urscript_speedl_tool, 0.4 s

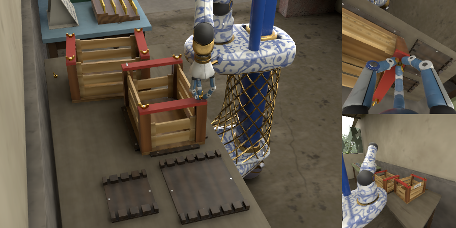R 112 945 1402, 0 100 -1, 20 -1 -98, 11, tips 0 -12 146, 12 8 146, -12 7 146. Base. Camera 1953, 0 59 80, 100 0 0

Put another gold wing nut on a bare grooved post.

speedl(in_tool([0.000, 0.002, -0.006, 0.00, 0.00, 0.00]), a=5)
rq_move(222)
set_thumb([-0.003, -0.024, 0.006])
set_index([0.041, 0.020, 0.018])
set_middle([-0.039, 0.013, 0.016])
set_base([0.000, 0.000, 0.000])
